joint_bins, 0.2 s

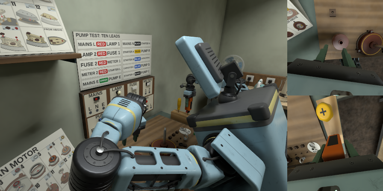R joints 142 69 -111 95 -81 94 25, 486 -453 167, -3 -1 -100, 0 -100 1, 58. L joints 148 63 -102 130 -81 84 52, 422 251 219, 24 -7 -97, -26 -97 0, 45. Torso joints 398. Base. Camera -31 664 651, 63 -70 -33, -74 -67 1

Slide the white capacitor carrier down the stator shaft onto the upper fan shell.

137 124 137 121 134 145 125 134 128 128 128 128 128 128 128 105 128 128 128 128
